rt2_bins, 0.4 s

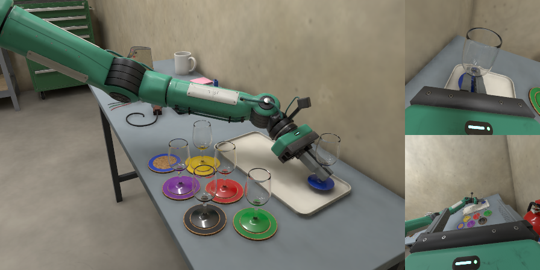R 517 -15 391, 45 89 -7, 86 -46 -23, 110. L 822 552 44, 84 -30 -45, -34 -94 0, 7. Camera 866 -92 468, -43 76 -48, 87 49 -1

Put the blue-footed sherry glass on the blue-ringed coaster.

0 128 128 128 128 128 128 0 89 135 154 127 128 121 255
